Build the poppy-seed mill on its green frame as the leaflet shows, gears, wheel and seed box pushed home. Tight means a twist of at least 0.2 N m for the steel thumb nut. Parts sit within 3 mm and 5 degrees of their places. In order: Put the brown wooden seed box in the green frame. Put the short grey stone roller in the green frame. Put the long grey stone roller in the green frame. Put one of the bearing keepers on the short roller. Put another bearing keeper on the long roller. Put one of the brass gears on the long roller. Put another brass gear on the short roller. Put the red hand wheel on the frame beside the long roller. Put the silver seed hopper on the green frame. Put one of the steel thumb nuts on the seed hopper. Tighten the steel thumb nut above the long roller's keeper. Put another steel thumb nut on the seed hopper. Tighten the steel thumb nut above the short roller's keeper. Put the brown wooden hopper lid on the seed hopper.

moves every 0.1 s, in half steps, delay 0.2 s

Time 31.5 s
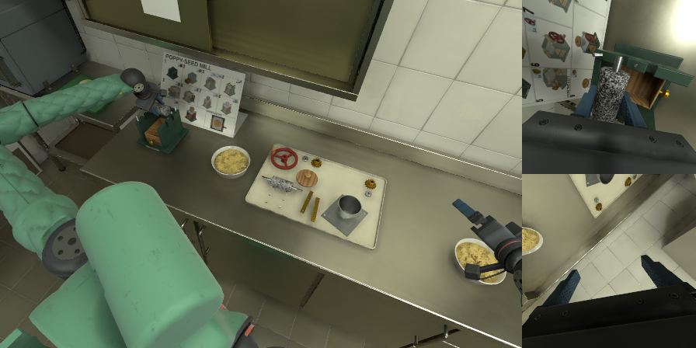C552 R636650335511550586422451538110e624661168 L397715499515591538466541415043e300660388

hold
hold
L505492497
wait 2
L501494496
hold
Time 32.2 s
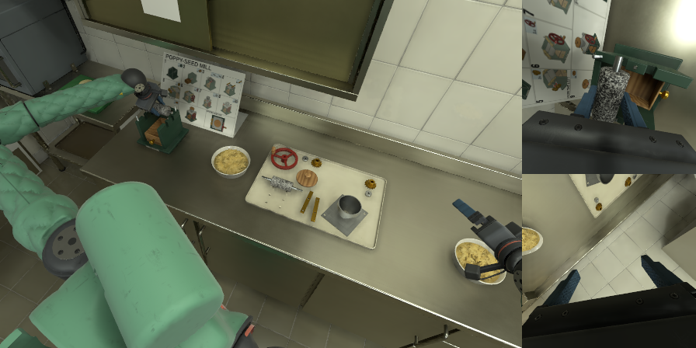C552 R636650335511550586422451538110e624661168 L398715499515591538466541415043e300660389

hold
L501500496
L501510496
L500522498
L498528498
L498530498502500500500
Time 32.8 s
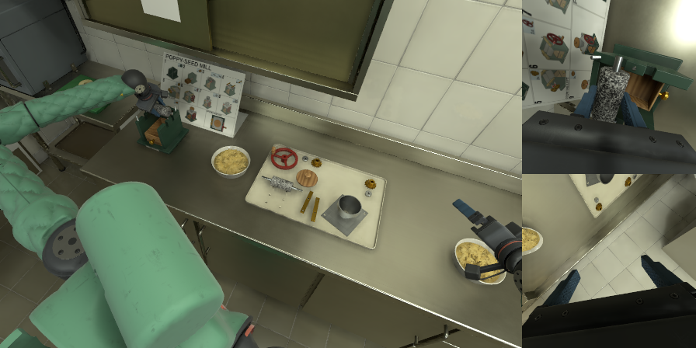C552 R636650335511550586422451538110e624661168 L398717499515591538466541415043e300660389

L499526496
L501518496
L501508496
L500500498
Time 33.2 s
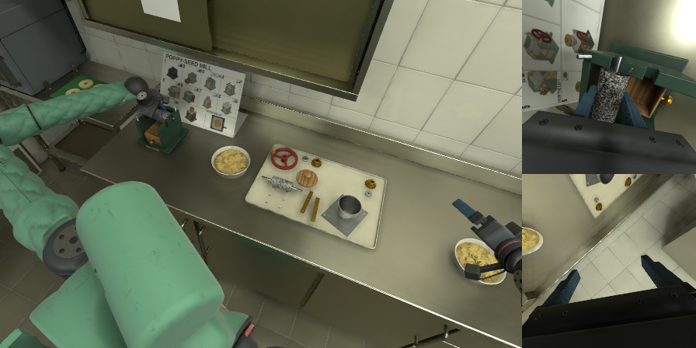C552 R636650335511550586422451538110e624661168 L398725499515591538466541415043e301661389

hold
hold
L500500498500500502510
L500500498500500502507
hold
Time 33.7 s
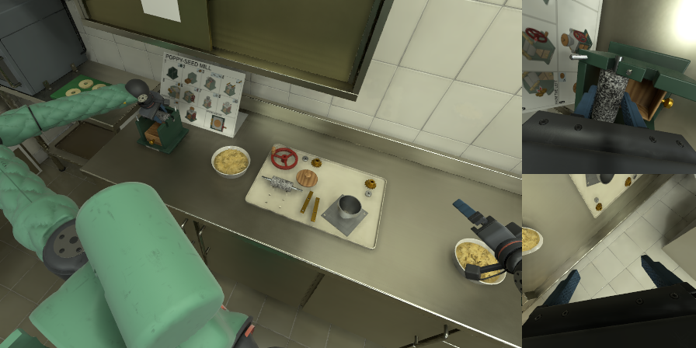C552 R637650335511550586422451538110e624661168 L398725499515591538466541415043e301661389

L500498498500500500500
hold
L497490493
L496480489
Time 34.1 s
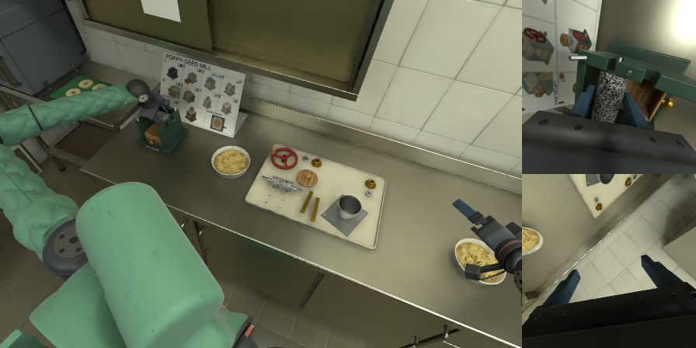C552 R637650335511550586422451538110e624661168 L398726499515591538466541415050e301661389

L494456487
L496434485
L511426480
L533436473
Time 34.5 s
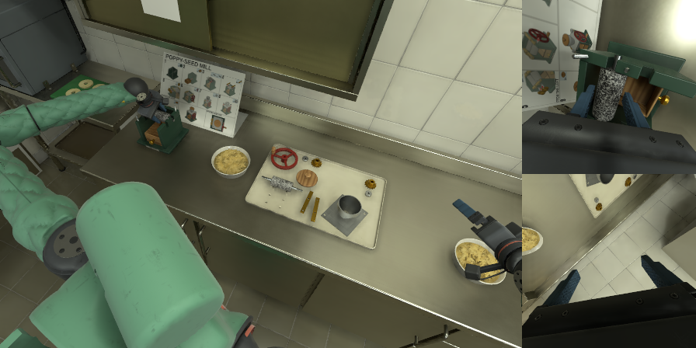C552 R637650335511550586422451538110e624661168 L397720497515591538466541415050e299661387

L558456465498500502500
L580476458496500501510
L599498449
L608512445498500502500
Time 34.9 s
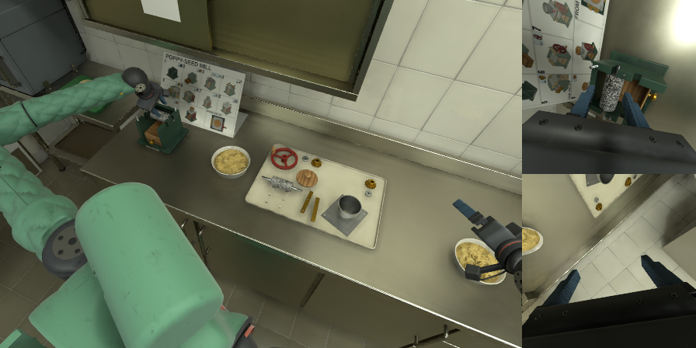C552 R637650335511550586422451538110e624661168 L406708491514592537466540415050e302660391

L613520441496500501500
L615522440496500501500
Re507498507 L615522440496502501500e568470570
L613522439e576462571
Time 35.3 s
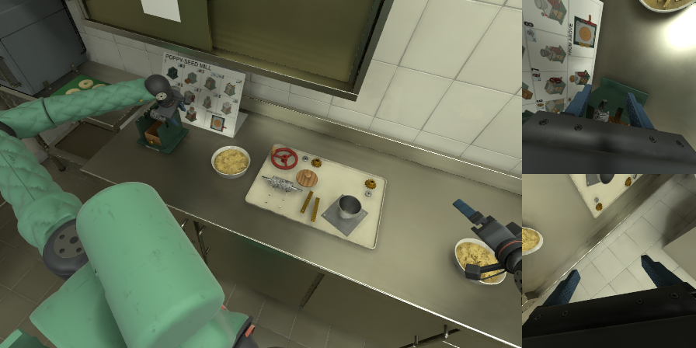C552 R637650335511550586422451538110e624661168 L429712479513593535466537414060e312660403

Re505498507 L622520435496500501500e589476579
L620524436496500501500e595496578
L615522440496500499500e598496572
L613524441496500499500e602496569
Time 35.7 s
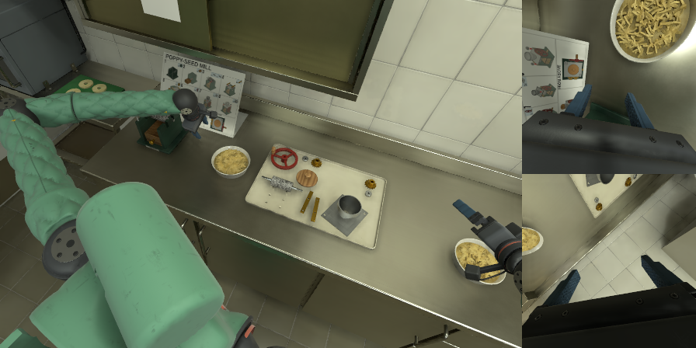C552 R637650335511550586422451538110e624661168 L454717466512594532465534413060e328656417

Re505500507 L613522441496500501500e609500568
R496494497 L615520440496502501500e621502566
L615520440496502501500e624500561
L613526439496500499500e627508555
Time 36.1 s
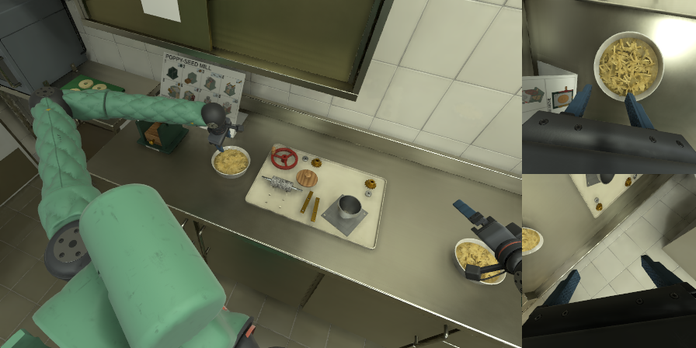C552 R637650335511550586422451538110e624661167 L479722454511595530465532412060e351655431

Re507494509 L613522441496500499500e630510547
L609522443496500499500e631508539
L609524441496500501500
L608516445
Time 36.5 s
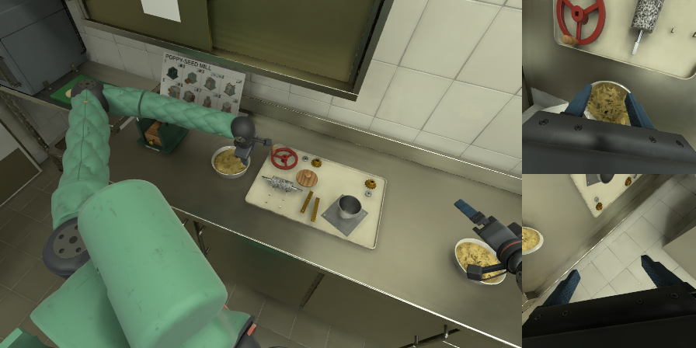C552 R637650335511550586422451538110e624661167 L504728441510596527464529411060e377656441

L593522450498500500500
L580520456496500499500
L558516469e576514508
L538512480e556508503
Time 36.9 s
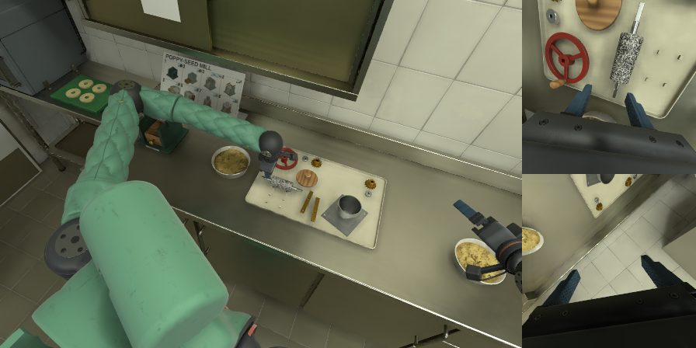C552 R637650335511550586422451538110e624660167 L526733430509596525464526410060e401659445

L518508489
L505504495500502500500
hold
hold
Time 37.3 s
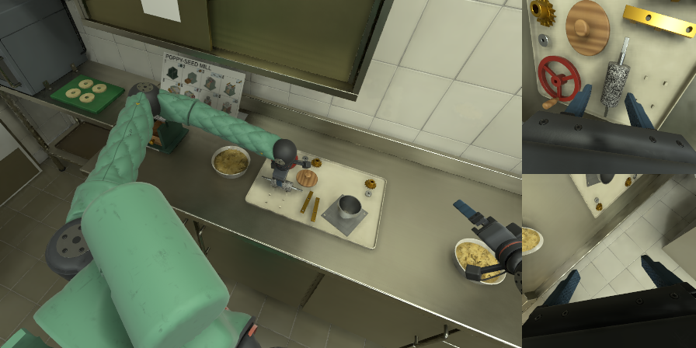C552 R637650335511550586422451538110e624661167 L534736426509597524464525410060e408660445

hold
L498498500
hold
L494500501
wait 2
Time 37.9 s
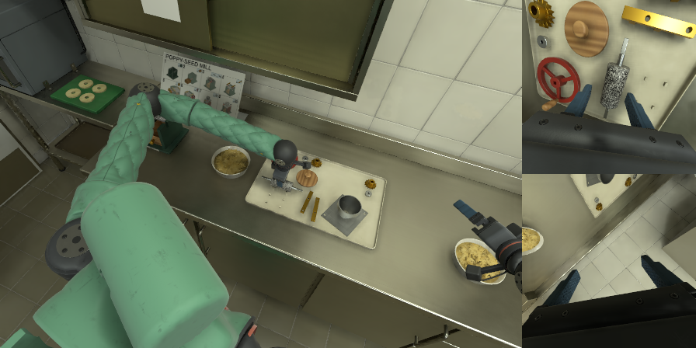C552 R637650335511550586422451538110e624661167 L534736426509597524463525410060e408660445

hold
L499510496
L501524494
L501540496500498498500
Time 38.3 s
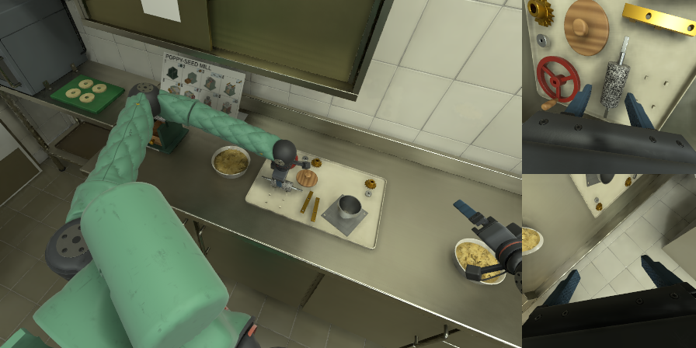C552 R637650335511550586422451538110e624661167 L533737426509597524463525410060e408661445

L502546498
L502538500
L500520502500500500460
L498510502500500500460
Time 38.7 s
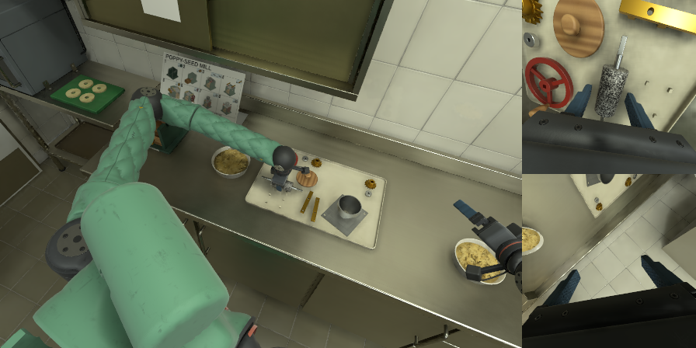C552 R637650335511550586422451538110e624661167 L534746425509597524464526410060e409666445

L498502500500500498460
L498500500500500498460
L498498498500500500490
L498498498500500500490
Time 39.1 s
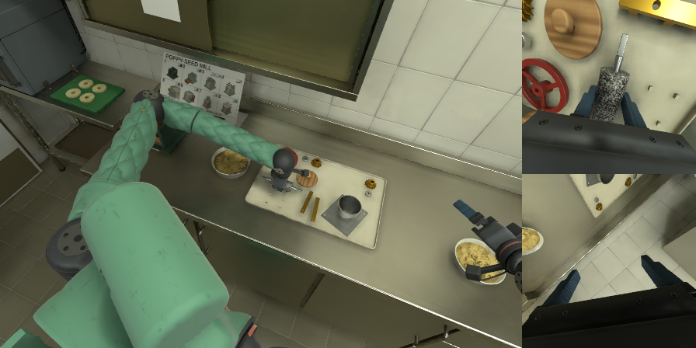C552 R637650335511550586422451538110e624661167 L534748426510597524464526410043e409667445

L498498498500500500490
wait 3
L498490500
L496480499
L489460502500500498500
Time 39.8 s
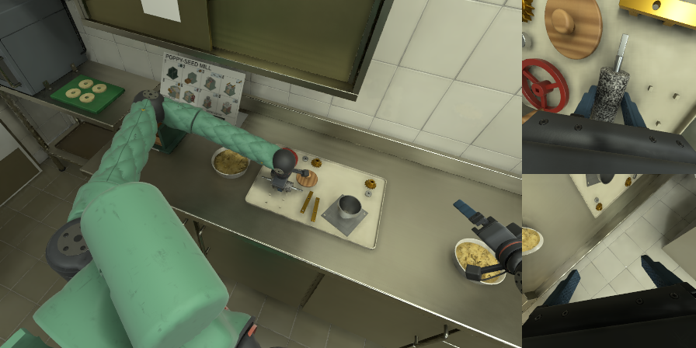C552 R637650335511550586422451538110e624661167 L534748426509597524464526410043e410667445

L474444508502500498500e478472500
L446432522505500497500e448464498
L419428536507500497500e418462493
L400430543509500497500e397466487
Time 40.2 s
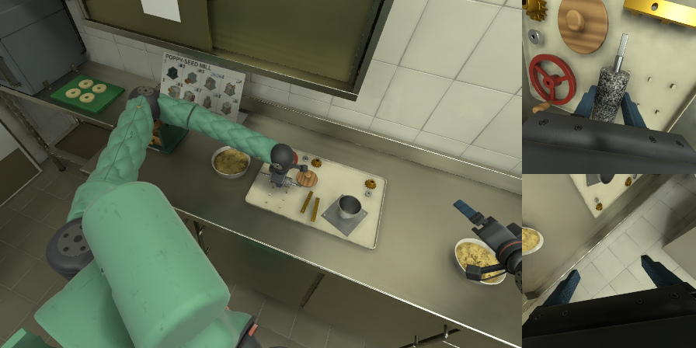C552 R637650335511550586422451538110e624661167 L529738428510596526465528411043e402661445

L389434547511500498500e386470480
Re507498509 L385436550511500496500e375474472
L385440550511500496500e376478464
L385442550511500498500e381484459
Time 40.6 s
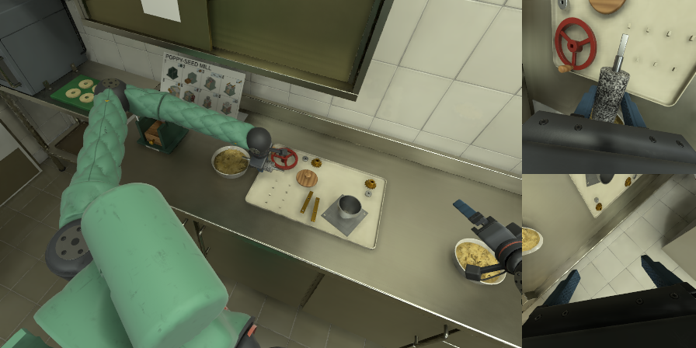C552 R637650335511550586422451538110e624662168 L507725438513594532465535413043e376655440

L381452550511500498500e378494450
L380452554511500496500e378496442
L378460553511500496500e381502434
L378464553511498496500e384506429
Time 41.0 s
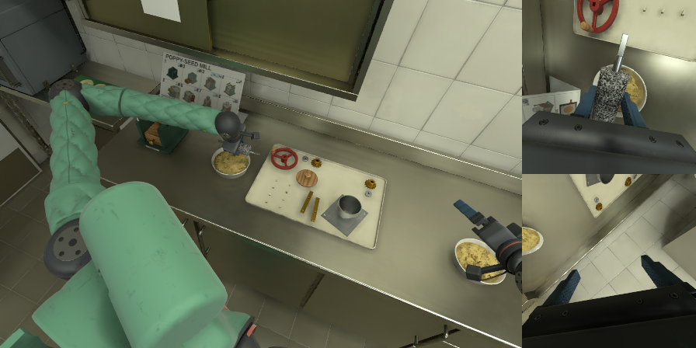C552 R637650335511550586422451538110e624661167 L482714450516591539466542416043e347652429

L374466555511498496500e387512421
L378472551511500496500e401518421
L376480553513500496500e406518416
L374486555513500496500
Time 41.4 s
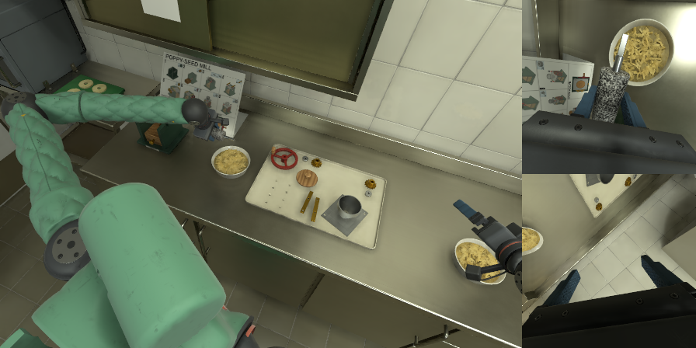C552 R637650335511550586422451538110e624661167 L456708462519587546468550419043e322655412

L372490554511500496500
L372496552511500496500
L376502553513500496500
L378508551513498496500
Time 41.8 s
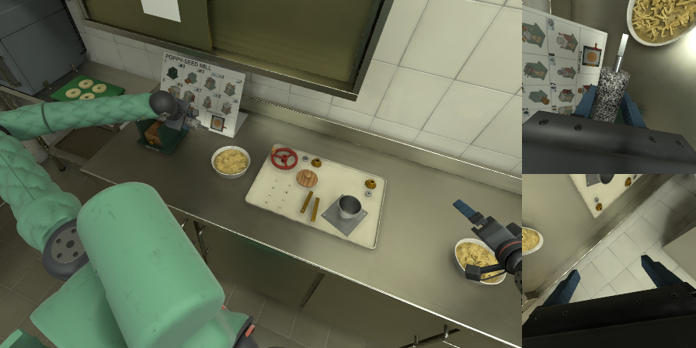C552 R637650335511550586422451538110e624661167 L429707474522582553469557424043e303659392

L381510550511498496500
L394516542511500498500
L411516536509500497500e475512451
L433516526507500497500e487510469
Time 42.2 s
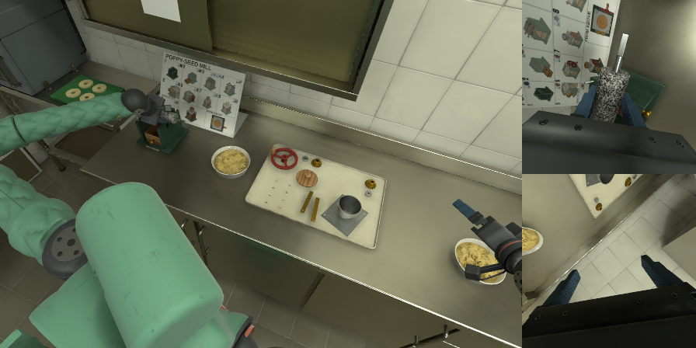C552 R636650335511550586422451538110e624661168 L405710485524577559471564428043e292662375

L457512517504500499500e491510480
L476506508504500501500e499504496
L492502501e502502502
Le501498504
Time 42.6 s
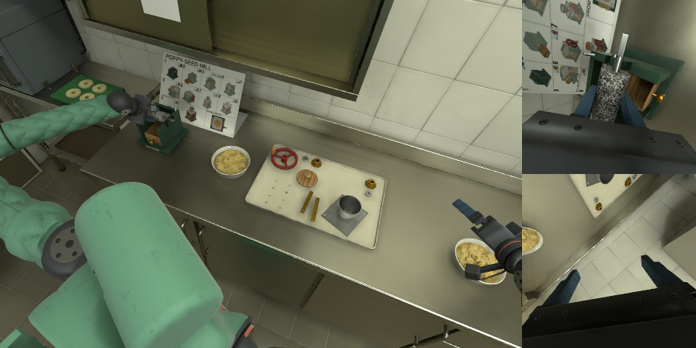C552 R636650335511550586422451538110e624661168 L394714490525575562472566431043e289664369

hold
hold
hold
L498494498
hold
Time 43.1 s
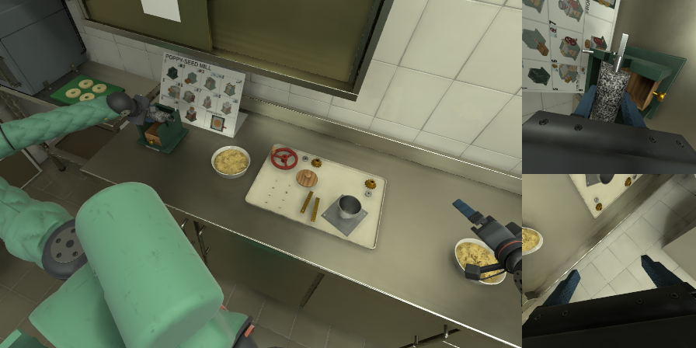C552 R636650335511550586422451538110e624661168 L394715490524575562472566431043e289664369

hold
hold
L503494496
L503492494
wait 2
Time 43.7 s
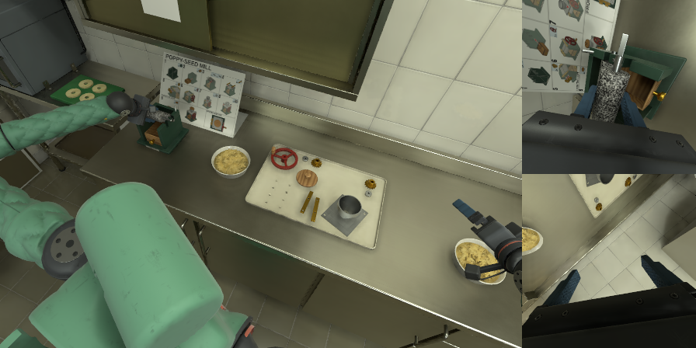C552 R636650335511550586422451538110e624661168 L394715490524575562472566431043e289664369

L500494498
hold
L501500496
L499508496502500498500
L499518496
L499526496
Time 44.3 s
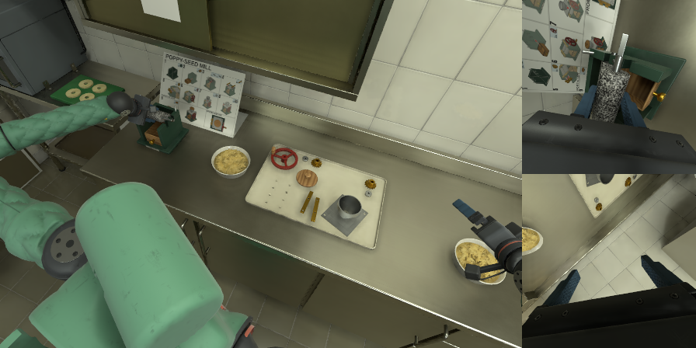C552 R636650335511550586422451538110e624661168 L394715490525575562472567431043e289664369

L499530496
L499530496
L500522498
L500512498
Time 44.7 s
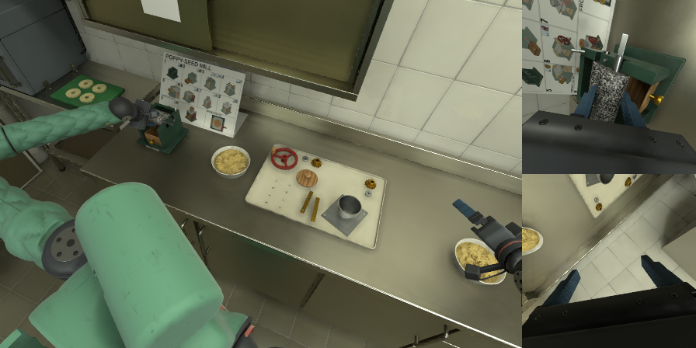C552 R636650335511550586422451538110e624661168 L394722489525574562472567431043e289664370

L499502496
L499498496
hold
hold
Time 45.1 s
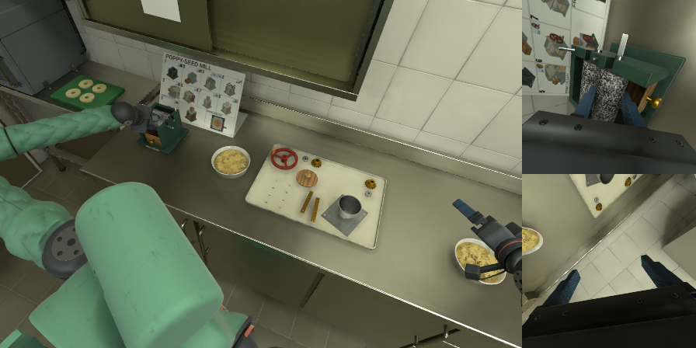C552 R636650335511550586422451538110e624661168 L394725489525574562473567431043e289664370

hold
L500498500502498500510
L500498500502498500507
hold
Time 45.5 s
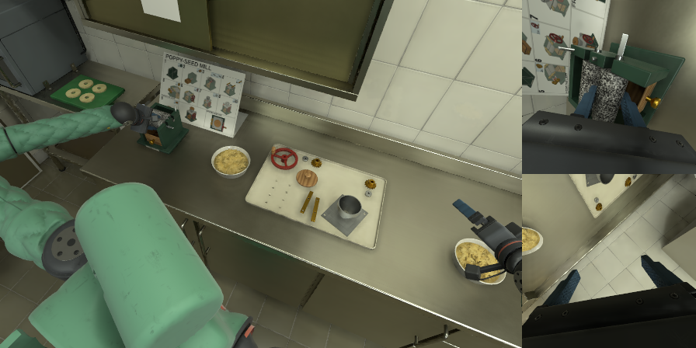C552 R637650335511550586422451538110e624661168 L394725489525574562473567431043e289664370

L500498498
L499494494
L496486487
L491472478
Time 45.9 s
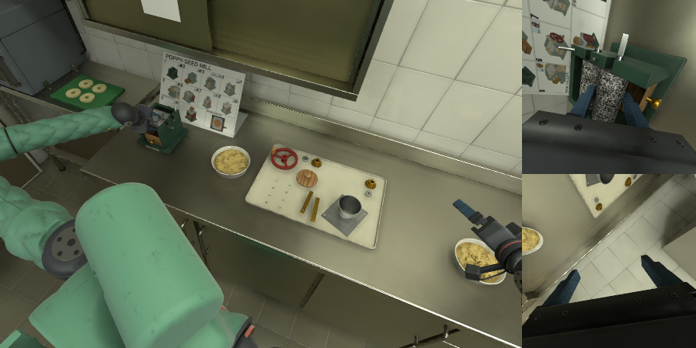C552 R637650335511550586422451538110e624661168 L394725489525574563473568432050e289664370

L489454470
L496440463500502502500
L512434461497506504500
L541442460496510510500e508504515
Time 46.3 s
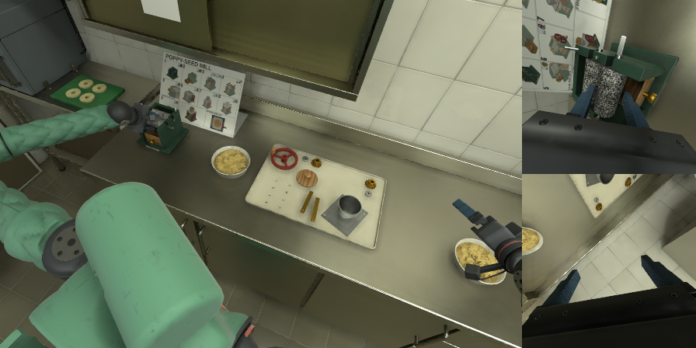C552 R636650335511550586422451538110e624661168 L392718485525573563473568432050e286664364

L572460455496514514500
L597476451495516517484
L610492447493520521500
L619498442493524521500
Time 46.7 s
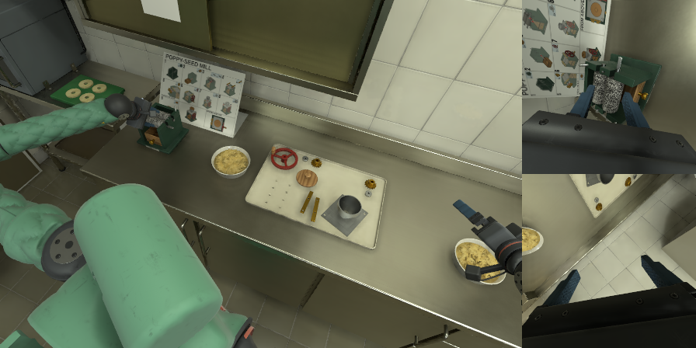C552 R637650335511550586422451538110e624661168 L403708476524577559462564433050e289663370

L619502440493524521500
L617504442493524519500
Re505498505 L619506440491524519500e583480611
L617508442491524519500e594474608
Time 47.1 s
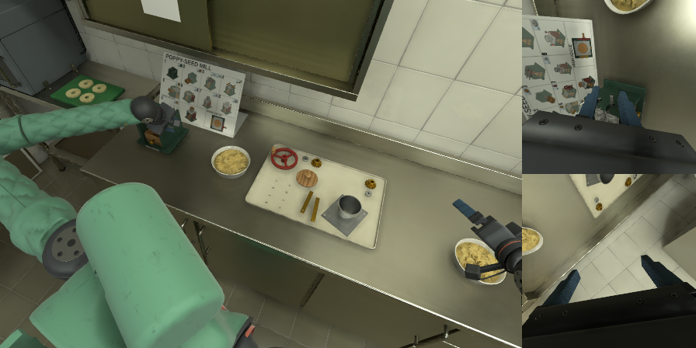C552 R637650335511550586422451538110e624661168 L425708465521582553445554437034e298661385

L617508442493524519500
L619512440491526517500
L617512442491526517500
L617514442491526517500e624480595
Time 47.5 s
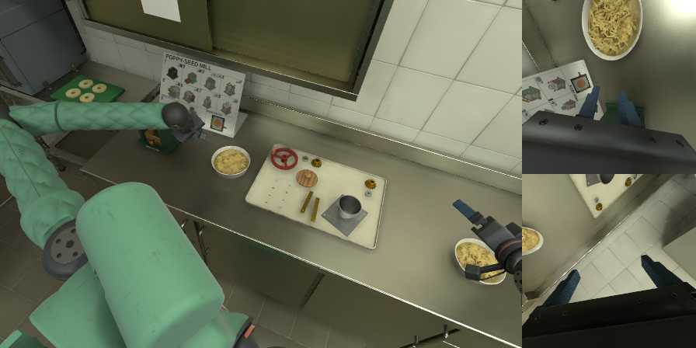C552 R637650335511550586422451538110e624662168 L454711451517589543425540447034e323655413

L617516442490526515500e636476587
Re507494507 L617518442490528515500
L612518443490526513500
L612518443490526513500
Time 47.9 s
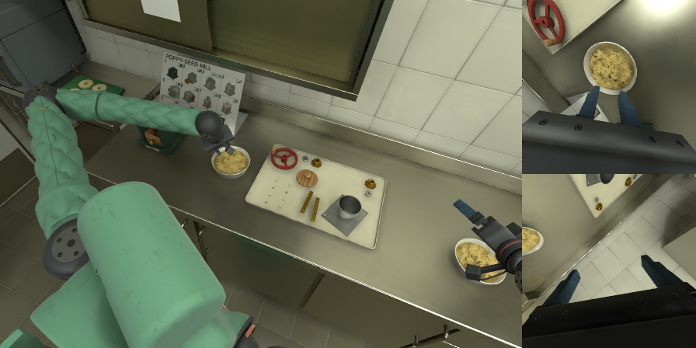C552 R637650335511550586422451538110e624662168 L479715439513593534412527461034e350651431

L612522443490528513500
L612524443490528511500e645500542
L615526442488528510500
L614524444488528510500
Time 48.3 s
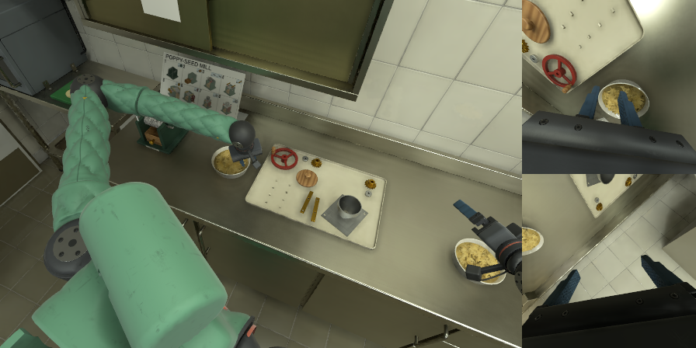C552 R637650335511550586422451538110e624661167 L504720427509596525404515478034e381650441

L614528444489528508500
L614530444489528508500e644522509
L614530444489528508500e644518501
L610530445489526506500
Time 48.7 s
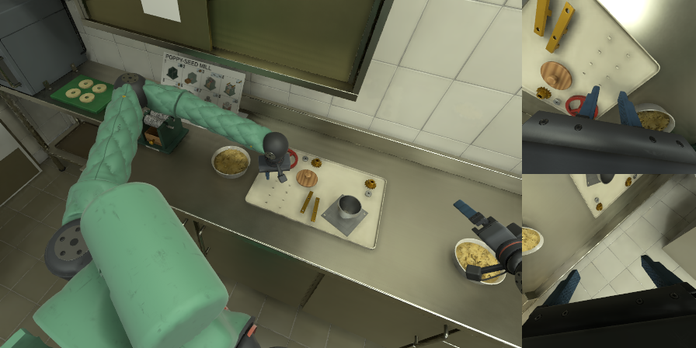C552 R637650335511550586422451538110e624661168 L526725416506599516400507495034e403652445

L609534443489526506500
L599532449489524504500
L581528460491520503500
L562526469494516501500
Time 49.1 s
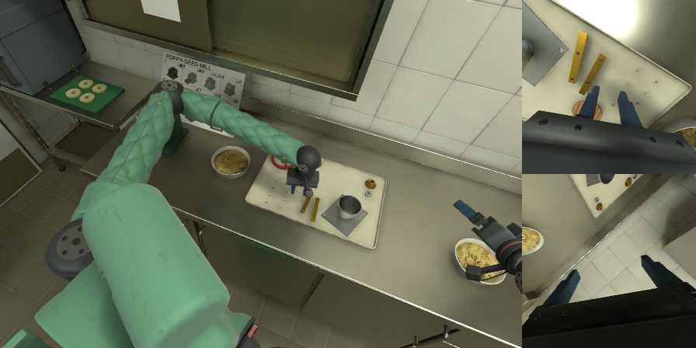C552 R637650335511550586422451538110e624662168 L553734402501600506401500517034e438658442

L540518478496512501500
L523512485
L509506493498502500500
L500502500
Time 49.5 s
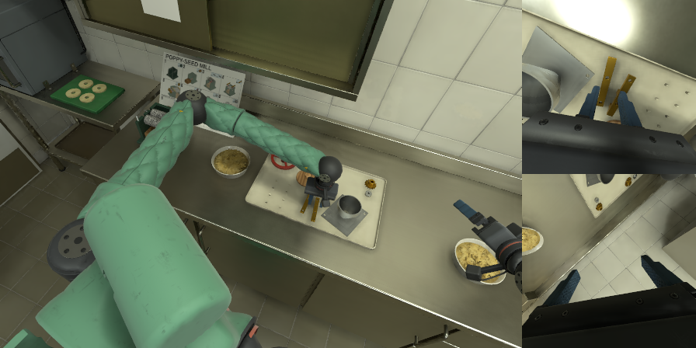C552 R637650335511550586422451538110e624662168 L566739396499600501404499527034e449663439

L496500501
hold
hold
hold
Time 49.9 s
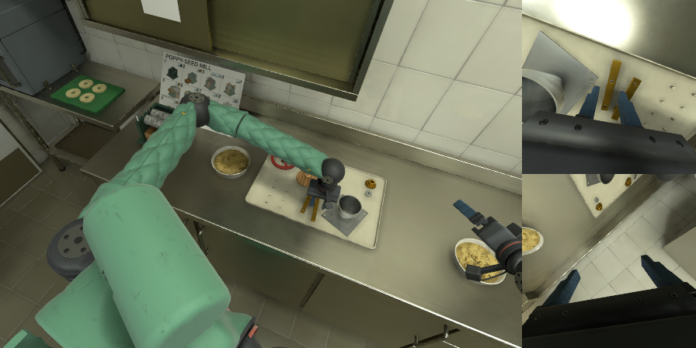C552 R637650335511550586422451538110e624662168 L566740396499600500404499528034e450663439

hold
hold
L494498501
hold
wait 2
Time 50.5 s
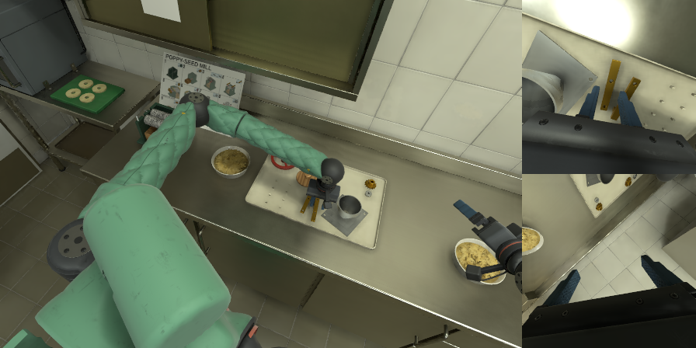C552 R637650335511550586422451538110e624662168 L566740396499600500404499528034e449663439

L495502493500502498500
L492510487
L490522484
L492530487
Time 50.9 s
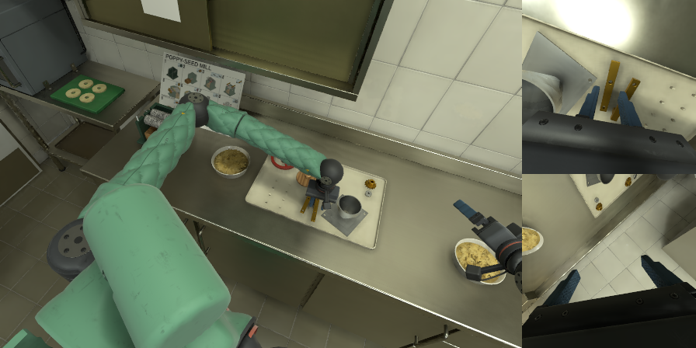C552 R637650335511550586422451538110e624662168 L565742395500600500404500528034e449664440

L495526493
L496516497500500500466e511512496
L498508500e513502496
Le509504497
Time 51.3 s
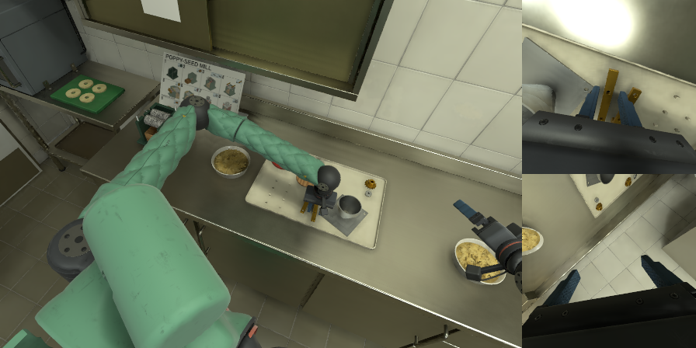C552 R637650335511550586422451538110e624661168 L565747393500600500404500529034e449667439

hold
L498498500
hold
hold
